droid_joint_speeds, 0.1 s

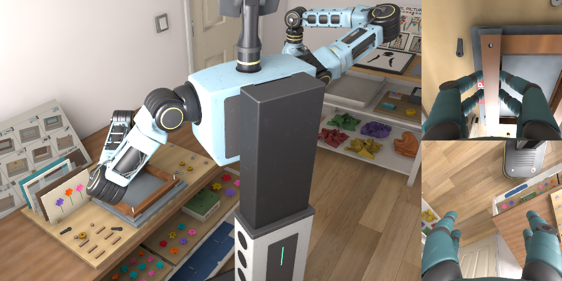R joints 20 115 -13 126 -66 83 118, 341 -369 324, 0 0 -100, 0 100 0, 112, tips 19 -66 131, 19 66 131, -19 66 131, -19 -66 131. L joints 0 44 -13 117 41 -100 54, 384 303 72, 3 3 -100, -89 -45 -4, 19, tips 19 16 130, 19 -19 130, -19 -18 131, -19 17 130. Torso joints 729. Base. Camera -734 470 904, 76 -34 -55, -43 -90 -4

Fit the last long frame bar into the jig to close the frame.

[-0.02, 0.00, 0.01, 0.00, 0.00, 0.00, 0.00, 0.00, 0.000, 0.000, 0.000, 0.000, 0.000, 0.000, 0.000, 0.000, 0.000, 0.000, 0.000, 0.000, -0.05, 0.00, -0.02, 0.01, -0.08, 0.08, 0.03, 0.97, 0.000, 0.000, 0.000, 0.000, 0.000, 0.000, 0.000, 0.000, 0.000, 0.000, 0.000, 0.000, 0.000, 0.000, 0.000, 0.00]
